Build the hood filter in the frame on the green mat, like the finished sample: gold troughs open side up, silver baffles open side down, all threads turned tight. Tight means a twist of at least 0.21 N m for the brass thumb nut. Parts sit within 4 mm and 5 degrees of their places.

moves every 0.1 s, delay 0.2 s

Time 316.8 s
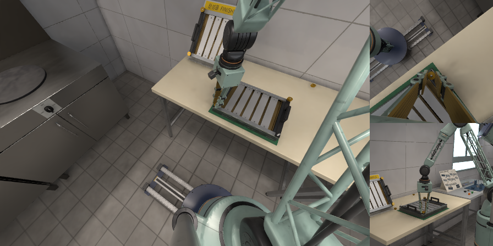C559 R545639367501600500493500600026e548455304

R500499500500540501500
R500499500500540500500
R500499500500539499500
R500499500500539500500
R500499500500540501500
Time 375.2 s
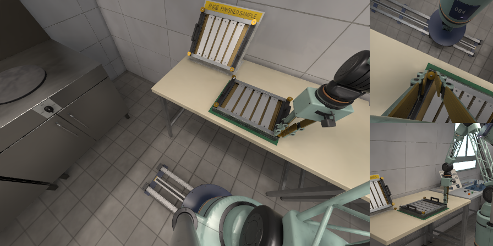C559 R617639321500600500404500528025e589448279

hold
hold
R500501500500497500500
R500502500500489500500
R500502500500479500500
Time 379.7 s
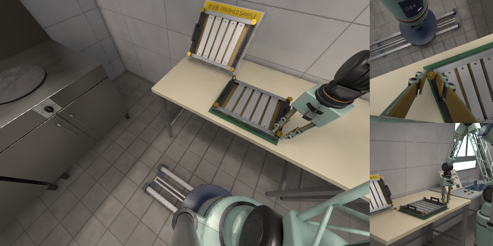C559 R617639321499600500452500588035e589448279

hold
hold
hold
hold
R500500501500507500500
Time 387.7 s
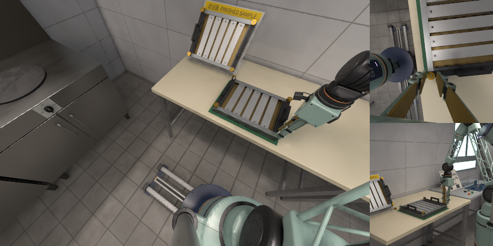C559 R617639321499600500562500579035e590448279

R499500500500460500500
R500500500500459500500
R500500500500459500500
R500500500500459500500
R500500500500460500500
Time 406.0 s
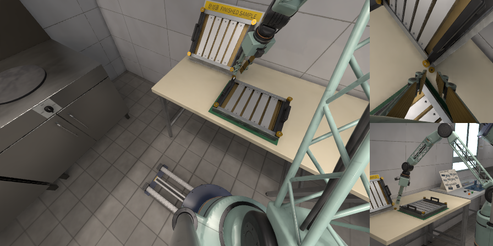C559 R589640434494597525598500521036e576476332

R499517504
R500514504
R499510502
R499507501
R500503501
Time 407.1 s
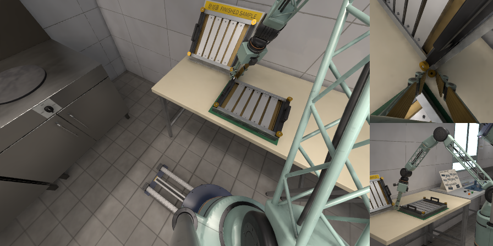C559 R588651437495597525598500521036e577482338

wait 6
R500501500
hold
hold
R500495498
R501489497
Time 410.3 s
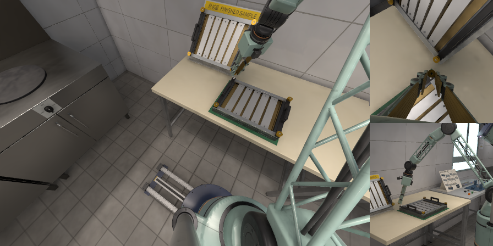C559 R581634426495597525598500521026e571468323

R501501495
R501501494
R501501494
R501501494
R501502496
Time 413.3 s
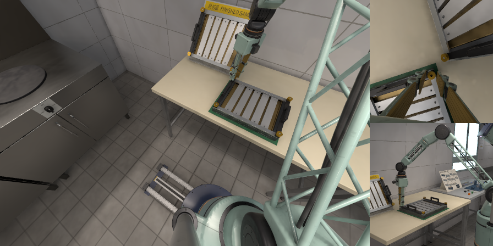C559 R582639424500600500577501564038e569478335

R500500500501460500500
R499500500500460500500
R500500500500461500500
R500500500500461500500
R500500500500460500500
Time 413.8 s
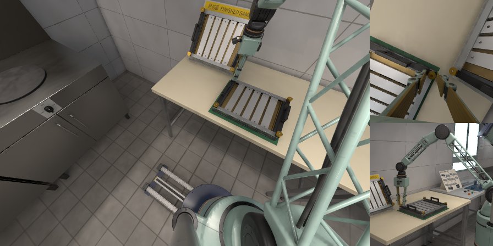C559 R582639424500600500512500599038e569478335

R500501501500460500500
R500500500500461500500
R500499499500461500500
R500500500500460500500
R500501500500468500478
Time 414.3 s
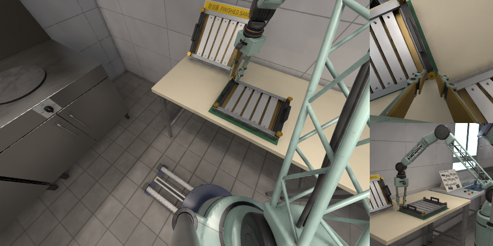C559 R582639424500600500441500581038e569478335

R500500500500484500500
hold
hold
hold
hold
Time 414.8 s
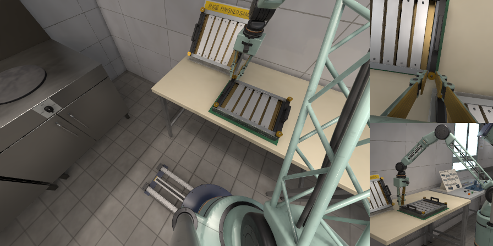C559 R582639424500600500416500554025e569478335

hold
hold
R501500500500517500500
R501500500500534500500
R501500499500541500500
R501500499500541500500
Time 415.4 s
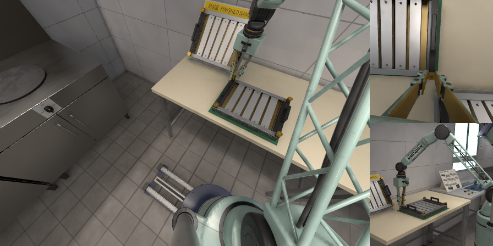C559 R582639424500600500431500573025e569478335

R501500499500541500500
R501500499500541500500
R501500499500541500500
R501500499500541500500
R501500499500541500500
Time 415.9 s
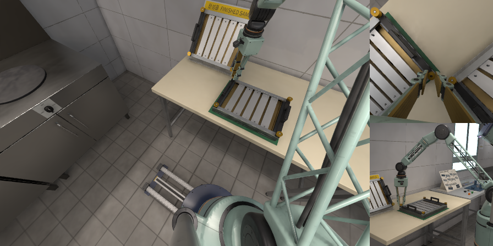C559 R582639424500600500501500600025e569478335

R501500499500541500500
R501500499500541500500
R501500499500541500500
R501500499500541500500
R501500499500541500500
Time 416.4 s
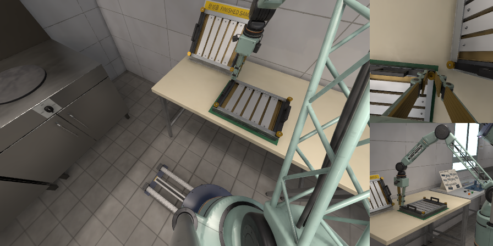C559 R582639424500600500570500572025e569478335

R501500499500541500500
R501500499500541500500
R501500499500541500500
R501500499500541500500
R501500499500541500500
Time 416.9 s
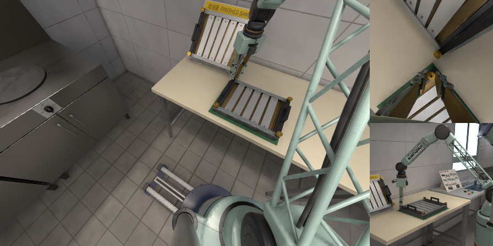C559 R582639424500600500600500504025e569478335

R501500499500541500500
R500500499500541500500
R500500499500541500500
R500500499500541500500
R501500499500541500500
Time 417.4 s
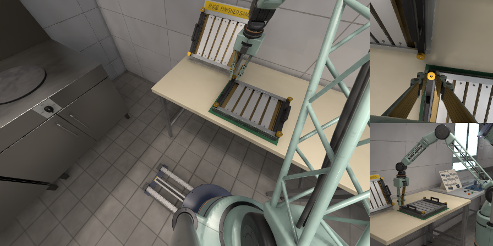C559 R582639424500600500575500434025e569478335

R501499499500541500500
R500499499500541501500
R500499499500541500500
R500499499500541500500
R500499499500541501500
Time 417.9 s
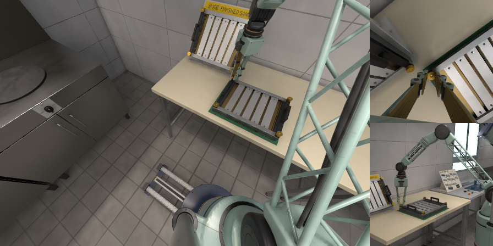C559 R582639424500600500508500400025e569478335

R500499499500541501500
R500499499500541500500
R500499499500541500500
R500499500500541500500
R500499500500541500500
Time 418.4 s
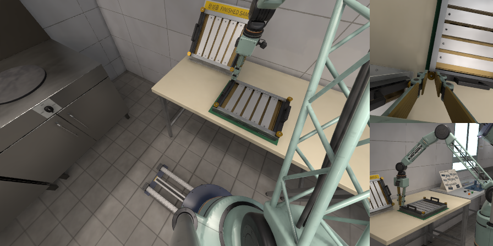C559 R582639424500600500437500423025e569478335

R500499500500541500500
R501499500500540500500
R501499500500530500500
hold
R500499500500503500500
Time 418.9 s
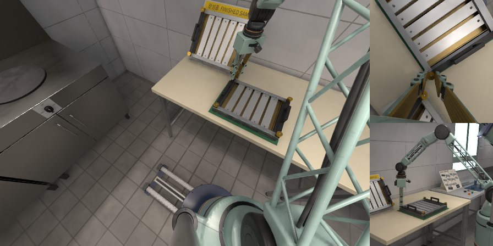C559 R582639424500600500402500483025e569478335

hold
hold
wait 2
R501499500500499500510
R501499500500499500509
R501499500500500500500
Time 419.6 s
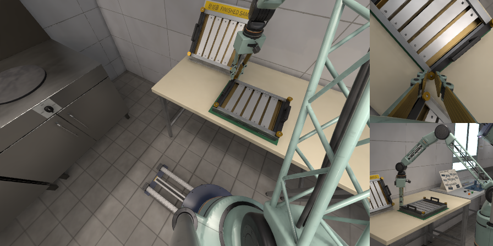C559 R582639424500600500401500485025e569478335

hold
R499500500500496500500
R499500500500481500500
R500500500500467500500
R500501500500461500500
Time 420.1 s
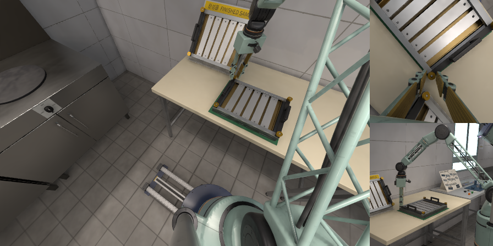C559 R582639424500600500404500473034e569478335

R500500500500460500500
R500500500500460500500
R500500500500461500500
R500500500500461500500
R500500500500460500500
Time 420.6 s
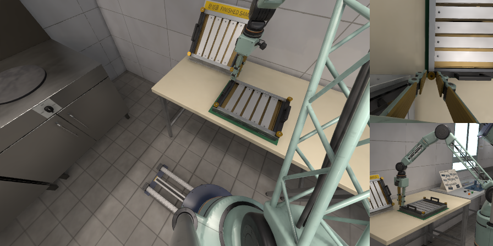C559 R582639424500600500448500415034e569478335

R500500500500460500500
R500500500500461500500
R500500500500461500500
R500500500500460500500
R500500500500460500500
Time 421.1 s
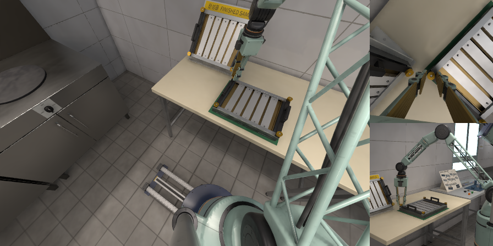C559 R582639424500600500520500402034e569478335

R500500500500461500500
R500500500500461500500
R500500500500460500500
R500500500500460500500
R500500500500461500500
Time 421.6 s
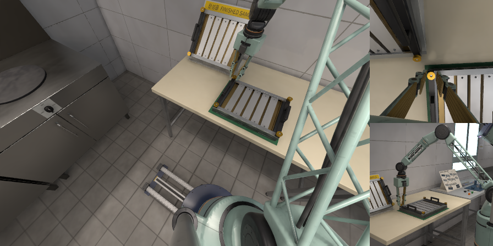C559 R582639424500600500582500443034e569478335

R500500500500461500500
R500500500500460500500
R500500500500460499500
R500500500500461499500
R500500500500461500500
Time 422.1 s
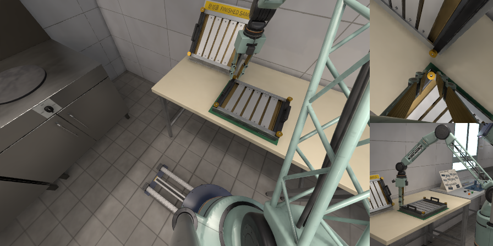C559 R582639424500600500599500515034e569478335

R500500500500461500500
R500500500500460500500
R500499500500460500500
R501500500500461500500
R500500500500461500500
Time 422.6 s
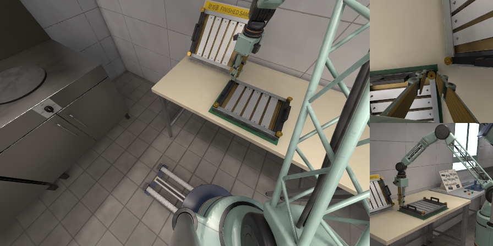C559 R582639424500600500562500578034e569478335

R500500500500460500500
R500500500500460500500
R500500500500461500500
R500500500500461500500
R500500500500460500500
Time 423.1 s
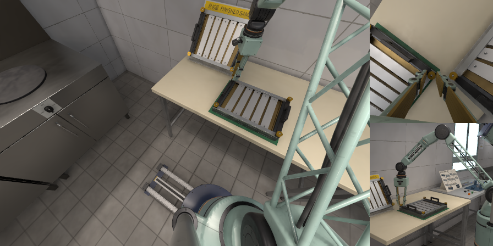C559 R582639424500600500492500600034e569478335

R500500500500460500500
R500500500500461500500
R500500500500461500500
R500500500500472500500
hold
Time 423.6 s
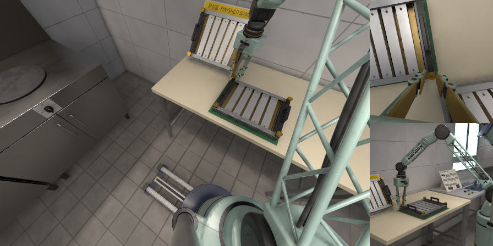C559 R582639424500600500426500567034e569478335

hold
R500500500500500500482
R500500500500500500500
hold
hold
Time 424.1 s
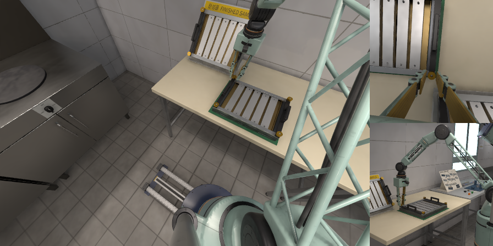C559 R582639424500600500419500559032e569478335

hold
hold
R500500499500501500500
R500500499500512500500
R500500499500528500500
R501500499500538500500
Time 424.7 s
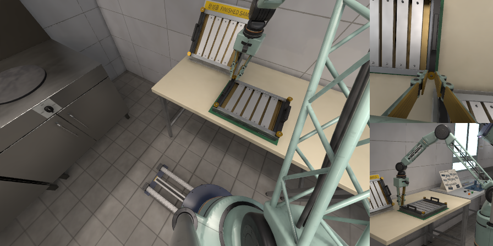C559 R582639424500600500424500564025e569478335

R501500499500540500500
R500500499500540500500
R500500499500540500500
R500500499500541500500
R501500499500541500500
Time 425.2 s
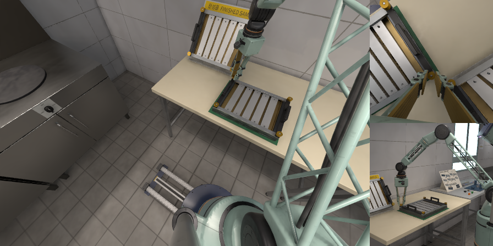C559 R582639424500600500486500599025e569478335

R501500499500540500500
R500500499500540500500
R500500499500540500500
R500500499500540500500
R501500499500540500500
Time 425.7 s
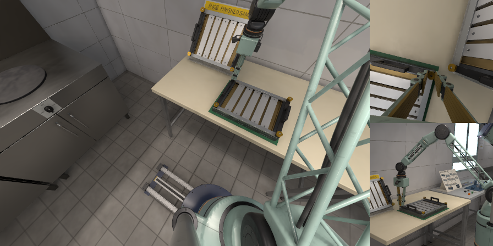C559 R582639424500600500558500582025e569478335

R501500499500541500500
R501500499500541500500
R500500499500540500500
R500500500500540500500
R500500500500540500500
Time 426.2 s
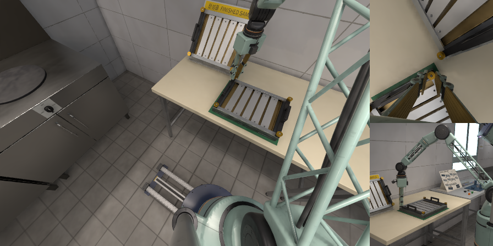C559 R582639424500600500598500520025e569478335

R501500499500540500500
R501500499500540500500
R501499499500540500500
R500499500500540500500
R500499500500540500500
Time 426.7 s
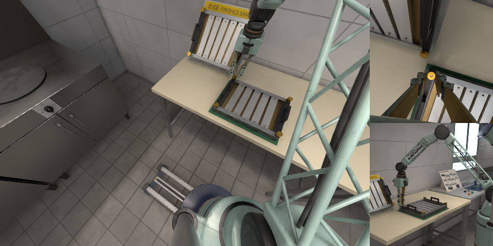C559 R582639424500600500585500447025e569478335

R501499500500540500500
R501499499500540500500
R501499499500540500500
R501499499500539500500
R501499499500539500500
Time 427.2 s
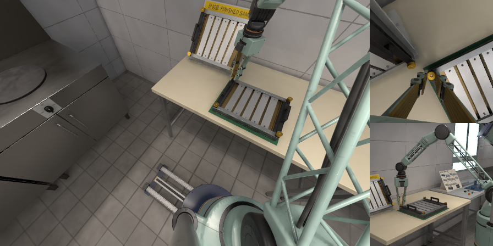C559 R582639424500600500524500403025e569478335

R501499499500540500500
R500499499500540500500
R501499499500539500500
R501499499500539500500
R501499499500540500500
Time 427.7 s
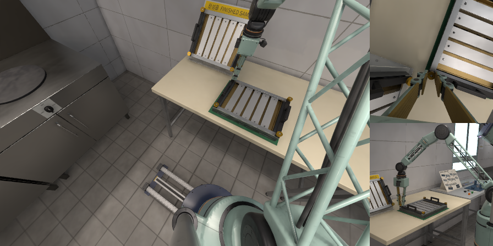C559 R582639424500600500452500412025e569478335

R501499499500540500500
R501499499500540500500
R501499499500540500500
R500499499500533500500
R500499499500518500500
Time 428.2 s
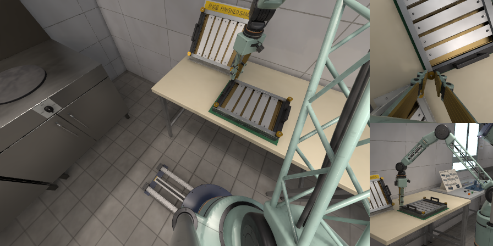C559 R582639424500600500405500470025e569478335

hold
hold
R500500500500500500500
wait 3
R500500500500500500510
R500500500500500500509
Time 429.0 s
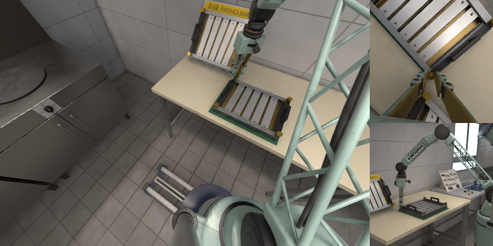C559 R582639424500600500401500486025e569478335

hold
hold
hold
R500500500500494500500
R500501499500486500500
R500501499500477500500
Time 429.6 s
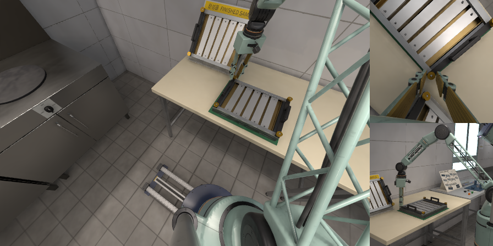C559 R582639424500600500401500485035e569478335

R500501500500467500500
R500500500500461500500
R500500500500460500500
R500499500500460500500
R500500501500460500500
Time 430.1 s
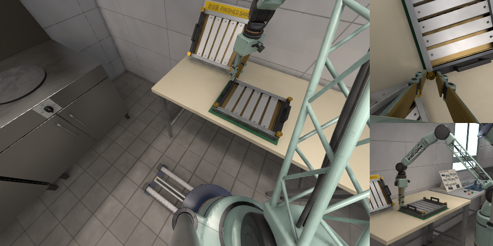C559 R582640424500600500424500435035e569478335

R500500500500460500500
R500500500500460500500
R500500500500460500500
R500500500500460500500
R500500500500460500500
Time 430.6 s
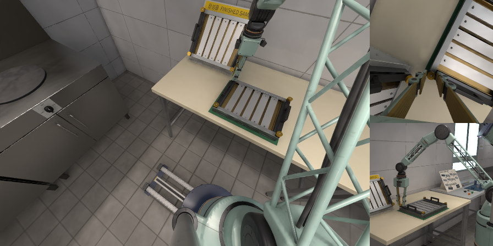C559 R582639424500600500491500400035e569478335

R500500500500460500500
R500500500500460500500
R500500500500460500500
R500500500500460500500
R500500500500460500500
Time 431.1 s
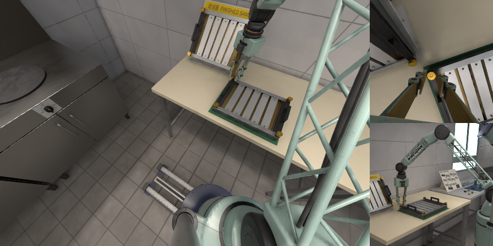C559 R582639424500600500562500422035e569478335

R500500500500460500500
R500500500500461500500
R500500500500460500500
R500500500500460500500
R500500500500460500500
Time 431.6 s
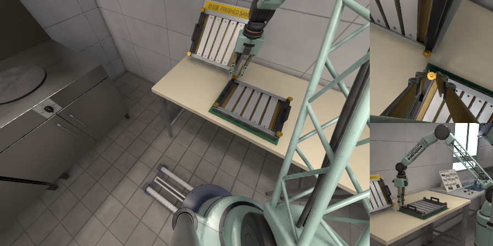C559 R582640424500600500599500486035e569478335

R500500500500460500500
R500500500500460500500
R500500500500460500500
R500500500500460500500
R500500500500460500500
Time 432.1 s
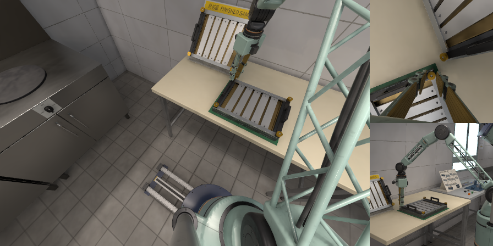C559 R582639424500600500581500559035e569478335

R500500500500461500500
R500500500500461500500
R500500500500460500500
R500500500500460500500
R500500500500460500500
